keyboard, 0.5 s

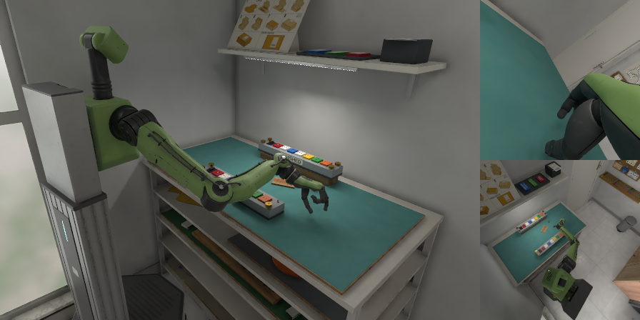R 298 614 973, 24 91 -34, 94 -31 -14, 24, tips 15 20 125, 16 73 126, 6 44 74, -10 40 66. Base. Camera 1483, 1 40 92, 100 -1 0

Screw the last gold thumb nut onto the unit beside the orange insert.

> d32 f4 w94 i12 j9 x1
